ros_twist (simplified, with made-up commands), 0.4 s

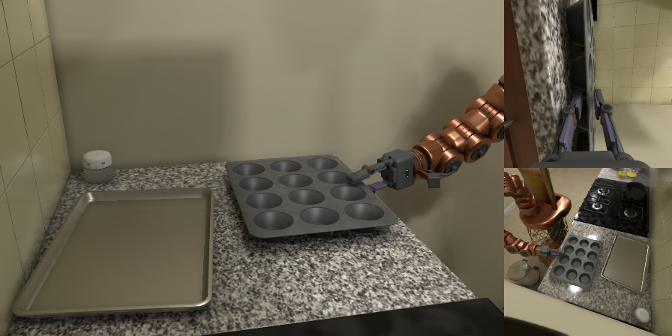R 381 454 29, -26 96 -12, 0 12 99, 20. Camera -482 827 438, 91 -17 -37, -18 -98 -1

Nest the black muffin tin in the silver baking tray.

twist: {linear: {x: 0.002, y: 0.000, z: 0.000}, angular: {x: 0.00, y: 0.00, z: 0.00}}
gripper: {position: 0.000}
